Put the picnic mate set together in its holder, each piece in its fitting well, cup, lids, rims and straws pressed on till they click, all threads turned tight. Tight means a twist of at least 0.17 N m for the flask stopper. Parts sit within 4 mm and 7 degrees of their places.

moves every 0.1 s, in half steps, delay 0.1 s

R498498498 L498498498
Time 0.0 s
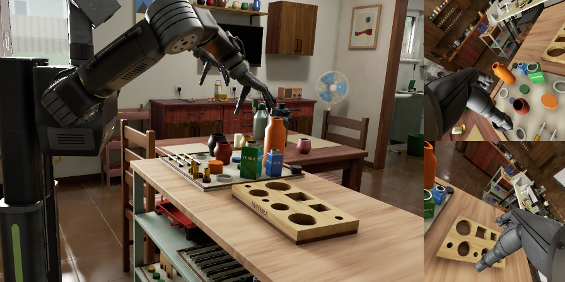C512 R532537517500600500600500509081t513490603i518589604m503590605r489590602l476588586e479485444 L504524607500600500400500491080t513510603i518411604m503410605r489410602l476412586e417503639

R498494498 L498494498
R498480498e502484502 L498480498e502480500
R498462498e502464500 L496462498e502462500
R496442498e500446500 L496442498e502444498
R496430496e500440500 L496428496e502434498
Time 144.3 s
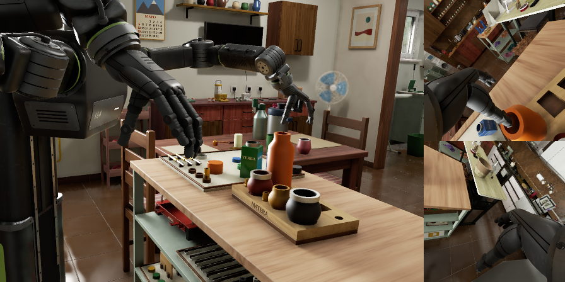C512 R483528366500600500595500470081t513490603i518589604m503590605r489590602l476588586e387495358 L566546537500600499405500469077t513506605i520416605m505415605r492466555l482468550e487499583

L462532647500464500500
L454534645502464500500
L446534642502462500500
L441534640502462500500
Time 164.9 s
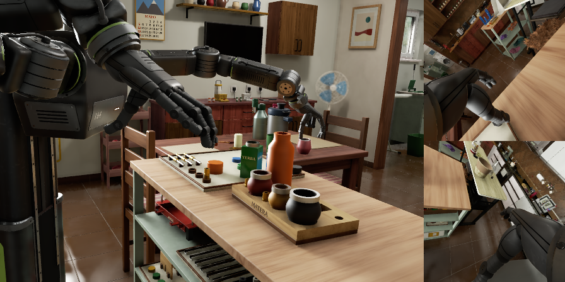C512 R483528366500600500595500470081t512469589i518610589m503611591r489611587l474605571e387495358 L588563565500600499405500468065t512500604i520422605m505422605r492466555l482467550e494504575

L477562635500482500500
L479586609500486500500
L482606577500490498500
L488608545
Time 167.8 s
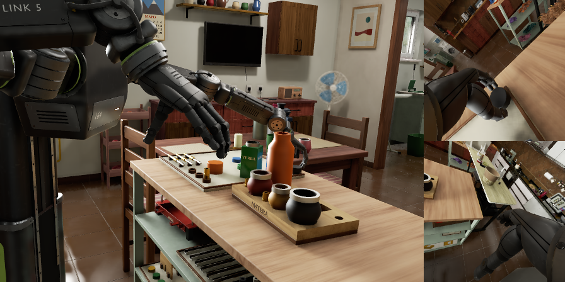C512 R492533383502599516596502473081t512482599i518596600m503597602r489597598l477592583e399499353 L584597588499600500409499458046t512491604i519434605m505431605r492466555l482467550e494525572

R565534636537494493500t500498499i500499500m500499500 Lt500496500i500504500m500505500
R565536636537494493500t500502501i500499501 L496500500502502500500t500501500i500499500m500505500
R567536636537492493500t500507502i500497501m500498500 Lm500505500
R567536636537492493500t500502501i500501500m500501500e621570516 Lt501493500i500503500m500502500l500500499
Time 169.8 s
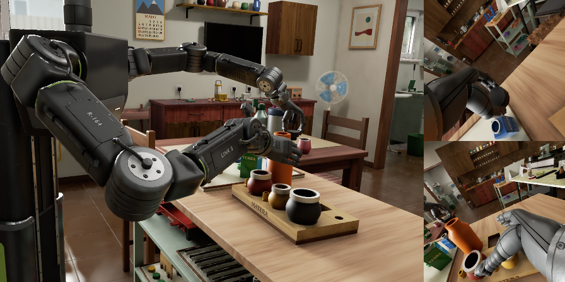C512 R546560492502543590600503496081t512484600i518595601m503596602r489596599l477594581e473553399 L571556560501600500406501466037t512487604i520437605m506436605r492466548l482466543e482498588

R556532607529496494500 L443410385500510500500r499499499l500499499
R545526586523498494500 L443416383500510500500
R532516555516500495500 L443434385500510500500e516460473
R520510530 L448460394e519460469
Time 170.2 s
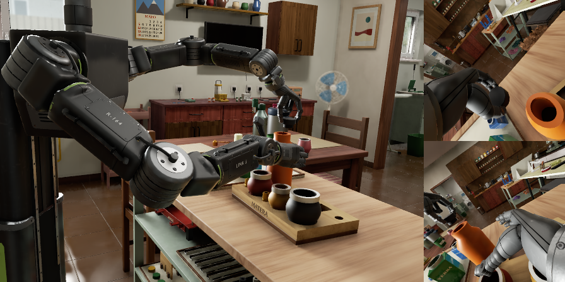C512 R554565509500529596600501500081t512484600i518595601m503596602r489596599l477594581e479552414 L563544543501600500404501471037t512487604i520437605m506436605r491465547l482465543e482493586

L460496421498506502500r500499500e516468473
L476526452e516486479
L488534477
L493526491
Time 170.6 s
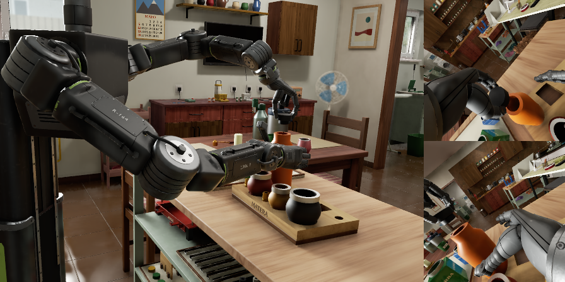C512 R556566511501526597600500499081t512484600i518595601m503596602r489596599l477594581e480551416 L557542532501600500404501473037t512487604i520437605m506436605r491465547l482465543e484489583

L496514498
L496506498
hold
hold
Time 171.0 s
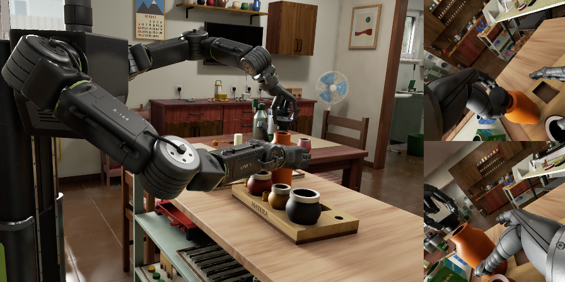C512 R557566512501526597600500499081t512484600i518595601m503596602r489596599l477594581e480551416 L557546532500600499404500474037t512487604i520437605m506436605r491464547l482465543e485490583

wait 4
R494496498
hold
L498498498502502500500
hold
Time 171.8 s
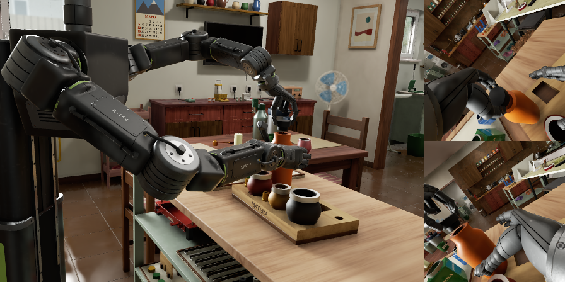C512 R556566511501526597600500499081t512484600i518595601m503596602r489596599l477594581e480551416 L557546531500600499403500474037t512487604i520437605m506436605r491464547l482465543e485490583

R496498498
hold
hold
R497502516
R497508536
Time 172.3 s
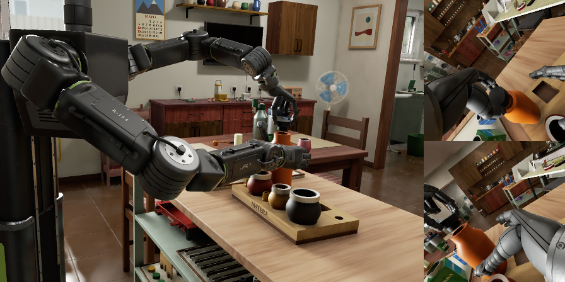C512 R556566511501526597600500499081t512484600i518595601m503596602r489596599l477594581e480551416 L557546531500600500403500475037t512487604i520437605m506436605r491464547l482465543e485490583

R497514556
R497516566
R496516572
R496516570e508488571
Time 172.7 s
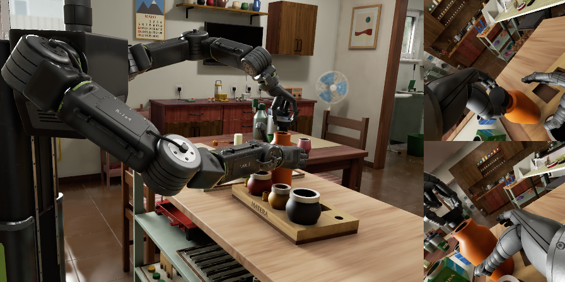C512 R557568521501526597600500499081t512484600i518595601m503596602r489596599l477594581e481552425 L557546531500600500403500475037t512487604i520437605m506436605r491464547l482465543e485490583

R497514562e511480563
R496512550e510478553
R497506532e507484537
Re504490520
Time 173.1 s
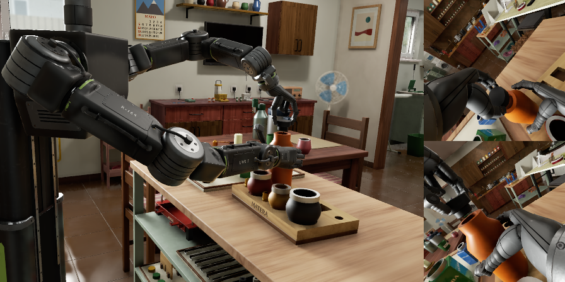C512 R557570529501526597600500499081t512484600i518595601m503596602r489596599l477594581e482550432 L557546531500600500403500475037t512487604i520437605m506436605r491464547l482465543e485490583

L496498498
hold
hold
hold
Rt500502501i500496502m500497501r500497502l500493505
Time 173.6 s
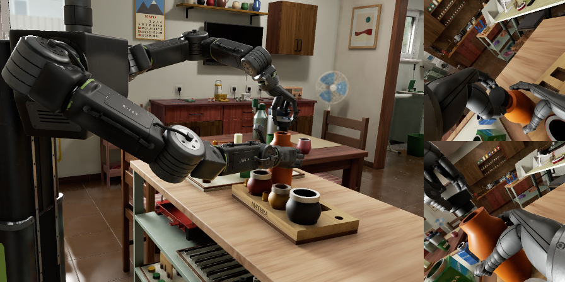C512 R557571530501526597600500499081t512484600i518595601m503596602r489596599l477594581e482549435 L557546531500600500403500475037t512487604i520437605m506436605r491464547l482465543e485490583

Rt500504503i500494503m500495503r500494503l500491506
R494498498500500502500i500494503m500495503
Rt500505502i500495502m500495502r500494502
R494498498500502502500t500506502i500496501m500494500r500495501
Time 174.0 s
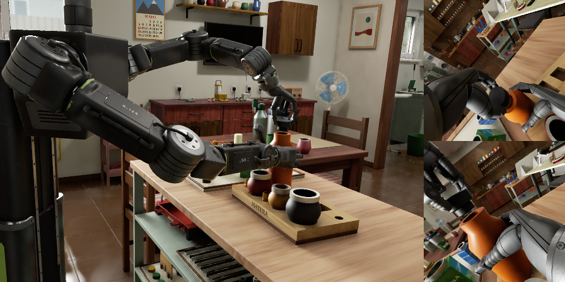C512 R557571530501526596600500499081t512487602i518590604m503591605r489591602l477586587e482549435 L557546531500600500403500475037t512487604i520437605m506436605r491464547l482465543e485490583

R496498498500502502500i500496501m500494500r500495500
Ri500495501m500495500r500495500
Rt500499500i500498501m500494501r500496500
R496498498502500502500t500497499m500494500r500495500
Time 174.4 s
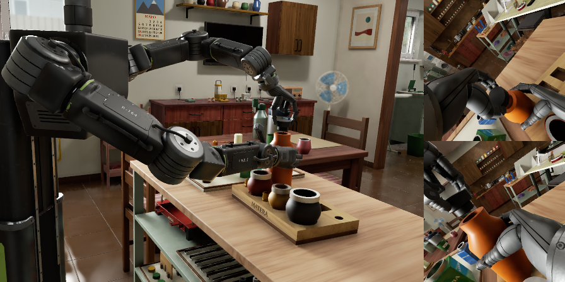C512 R557571530502526596600501498081t512491604i518585605m503584605r489584602l477585587e482550435 L557546531500600500403500475037t512487604i520437605m506436605r491464547l482465543e485490583

Rm500499500r500495500l500503498
Rt501515503i500495501m500501500r500499500
R494498500500500502500t501530504i500488502m500499500r500498500
R494500500t501540503i499483503m500493501r500496501
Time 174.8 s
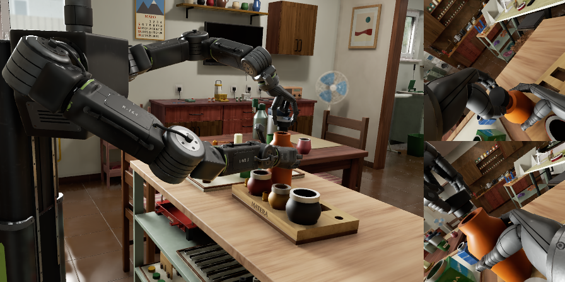C512 R557571530501526597600502498077t513494604i518584606m503584605r490583602l476588585e482550435 L557546531500600500403500475037t512487604i520437605m506436605r491464547l482465543e485490583

R494506498t501534502i499482503m500491501r500493501
R496512498t500534500i499478502m500487500
R496516498i499475502l500501500
Ri499477502
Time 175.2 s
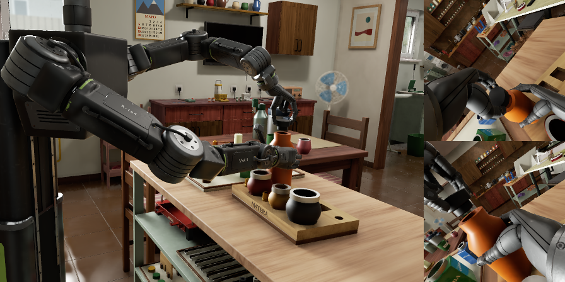C512 R557571530501526597600502498075t514496605i518585606m504584606r490584602l476588585e482550435 L557546531500600500403500475037t512487604i520437605m506436605r491464547l482465543e485490583

Ri498480502
Rt497534500l500498501
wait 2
Rl500501499 L500502500
L500506500502500498500
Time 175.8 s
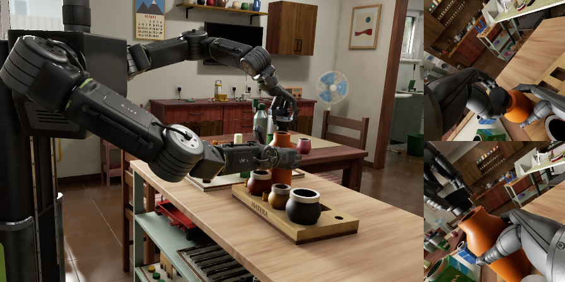C512 R557572530501526597600501498075t515496605i519584606m505583606r490583602l476587586e482549435 L557546531500600500403500475037t512487604i520437605m506436605r491464547l482465543e485490583

Rt495534500r500493501l500502499 L500510500
L500510500t501482497i499510498
L500510498
L500510498
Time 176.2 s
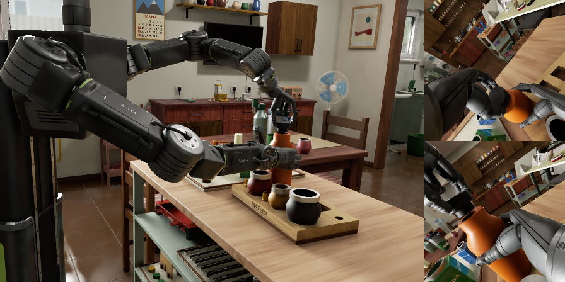C512 R557572530501526597600501498075t515496605i519584606m505583606r491583602l476589585e482549435 L557547531501600501403501475037t512487604i520437605m506436605r491464547l482465543e485490583

L500510498
Rt494534500l500499501 L500510500
L500512500
L500514500
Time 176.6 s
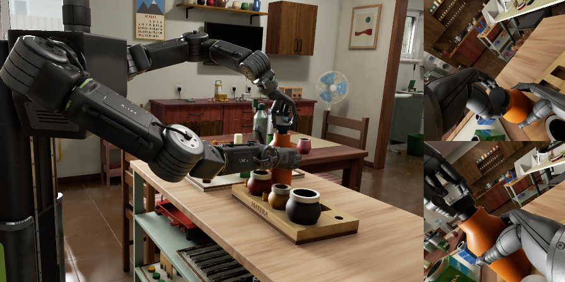C512 R557571530501526597600502498075t515496605i519584606m505583606r491583602l476589585e482549435 L557549531501600501403501475038t512487604i520437605m506437605r491464547l482465543e485491583

Rl500498501 L500514500
L500512498
R498500500500500500500 L500500500
Rt493533500l500501499
hold
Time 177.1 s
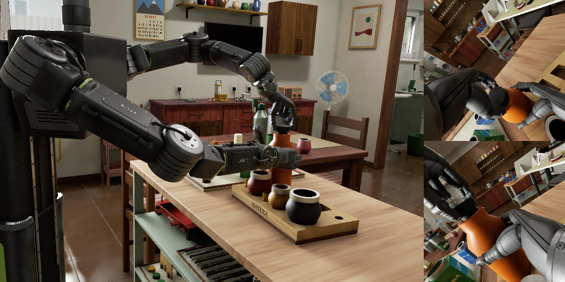C512 R557571530501526597600501498075t514496605i519584606m505583605r491583602l476587586e482549435 L557550531501600501403501474037t512487604i520437605m506436605r491464547l482465543e486492583

hold
R498502498i499480502m500488500r500493501l500502499 L498500498
hold
Lt503481497i498510498
L498500498500514500500t503479496i498511498m499509498
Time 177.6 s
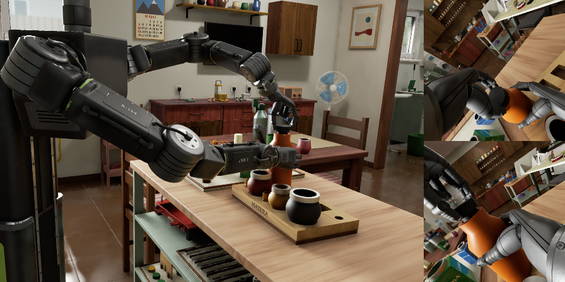C512 R557571530501526597600501498075t513496605i518583606m504583606r490583602l476589585e482549435 L557550531501600501403501474037t512487604i520437605m506436605r491464547l482465543e486492583

L498500498502534500500
L498500498502566500500
L498502498502598502500
L498502498500620502500e467520535
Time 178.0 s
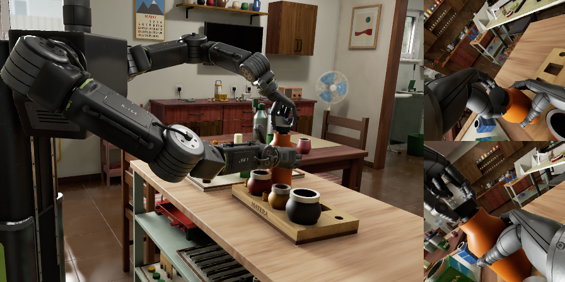C512 R557571530501526597600502498075t512495605i518583606m504583606r490583602l476589585e482549435 L557550531500600502400500501037t513486604i519436605m505436605r491464547l482465543e483494586

L498502498500632500500
L498502498498636500500
L498502498498638500500
L498502498498640500500
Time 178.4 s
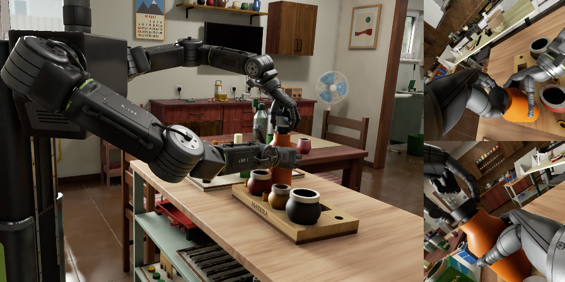C512 R557571530501526597600502498075t512495605i518583606m504583606r490583602l476589585e482550435 L557550531499600503418498557037t513486604i519436605m504436605r491464547l482465543e480496589

L498500498498640500500
L498500496496642502500t500480495i499513497e565530437
L496500496496640502500
L496500496496614502500
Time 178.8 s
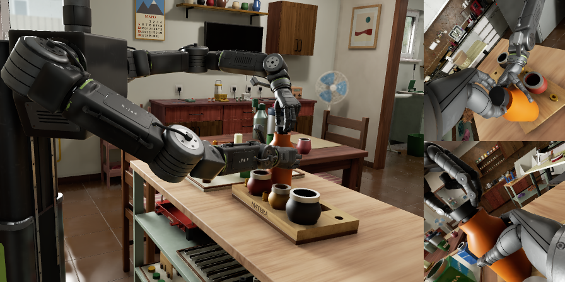C512 R557571531501526597600502498075t512496605i518583606m504583606r490583602l476589585e482549435 L557550531501600503486497599037t513486604i519436605m505436605r491464547l482465543e488502582

hold
L496500496498536502500
hold
hold
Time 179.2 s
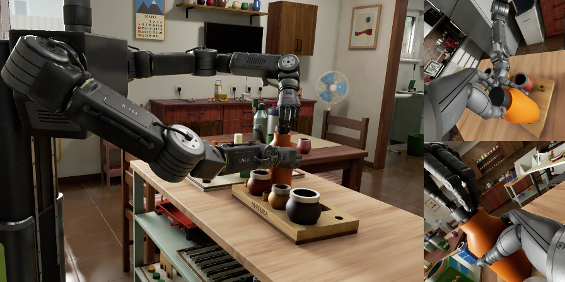C512 R557571531501526597600502498075t512495605i518583606m504583606r490583602l476589585e482549435 L557550531501600501516499599037t512487604i519437605m505437605r491464547l482465543e493504577

hold
Lt501481496i500510498m501508498
Lt500491499i500504499m500504499
L496500498502498500500t501500500i500499500m500499500
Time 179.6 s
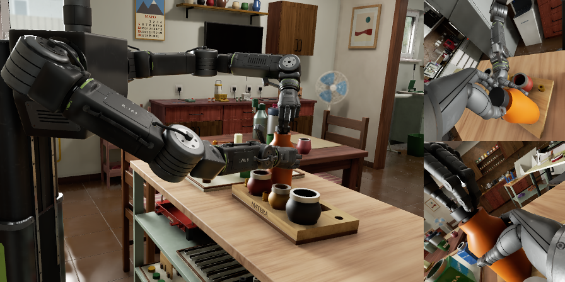C512 R557571530501526597600502498075t512495605i518583606m504583606r490583602l476589585e482549435 L557550531500600501517499598037t511487604i520437605m505437605r491464547l482465543e493504576

L496500498502496500500t500501500
L498500500500478500500t500501500i499498500m500498500
L498500500500458498500t501501500i500497500m500497500
L498500500500424498500t501503500i500496500m500496500e456488553
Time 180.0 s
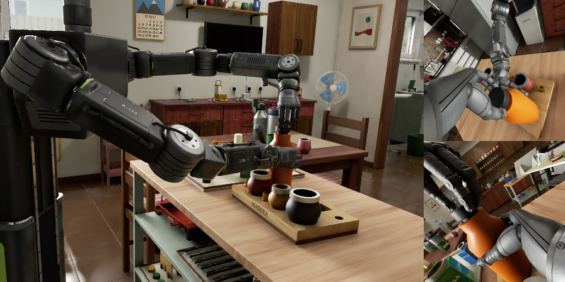C512 R557571530501526597600502498075t512496605i518583606m504583606r490583602l476589585e482549435 L557550531500600501512499599042t511490604i519436605m505435605r491464547l482465543e493504576

L498498500500398498500i500495500m500495500r500500501l500501503
L496498500498380498500t501502500r500502505
Rt496532500r500492501 L496498498498372498500i501498500r500501504l501502505
L496496496496368496500l500501502e455464536
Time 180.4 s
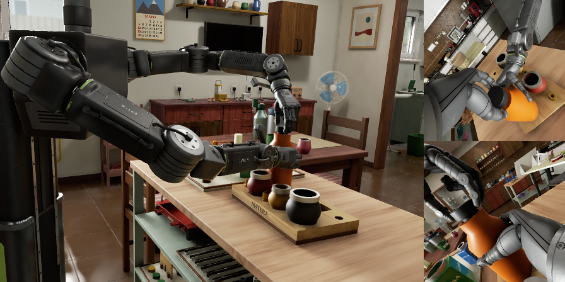C512 R557571530501526597600502498075t512496605i518583606m504583606r490583602l476589585e482550435 L557551532500600503462497592049t512492604i519431605m505430605r491466550l481466545e485502585

L496496494496366496500r500500502l500500501
L496496494494366496500t500499500l500500501
L498496496496366494500m501500500r500500502e507462485
L500496496496366494500
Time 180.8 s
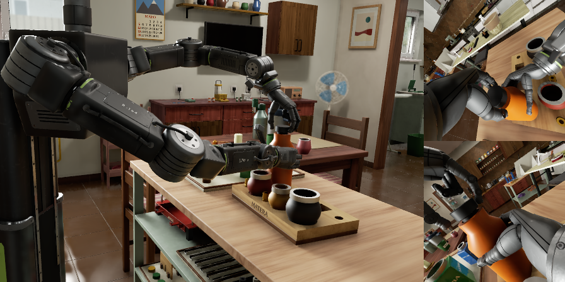C512 R557571530501526597600502498075t512496605i518583606m504583606r490583602l476589585e482549435 L556551531499600503412498547049t512492604i520430605m505430605r491466552l481467547e480496590

L502496498498364494500r500500502l501500501
L502496498498364494500l501500501e555470434
L502494498500370494500l500500501e559456418
L500494498500402494500r500500501l500500502
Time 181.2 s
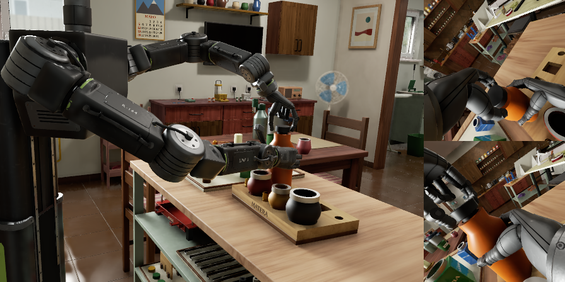C512 R557571531501526597600502498075t512495605i518583606m504583606r490583602l476589585e482549435 L556551531499600500404500471049t512492604i520430605m506430605r491466554l482467549e486490581

L500494500502440496500
hold
hold
hold
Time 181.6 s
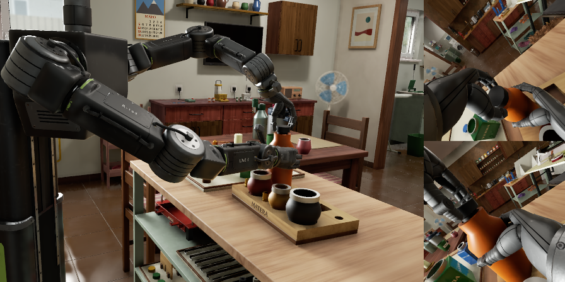C512 R557571531501526597600502498075t512495605i518583606m504583606r490583602l476589585e482549435 L556550531501600501415501448049t512492604i520430605m506430605r491466555l482467550e489487576

L498500498
hold
Lt500497500i500503500m500503500
Lt500494500i500505500m500505500
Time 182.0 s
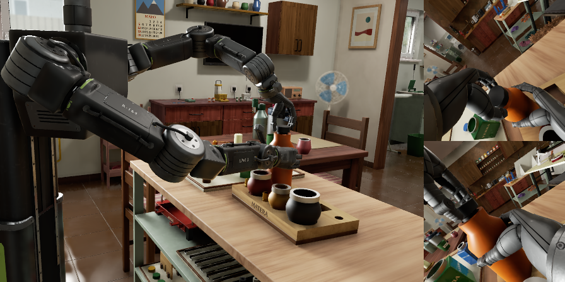C512 R557571530501526597600502498075t512495605i518583606m504583606r490583602l476589585e482549435 L556550531501600501415501447048t512491604i520431605m506430605r491466555l482467550e489487576

hold
L498498498500502500500t500495500i500500501m500505500
L498498498500506500500t500496500m500499500
L498498498500522500500t500498500i499502500m500501500
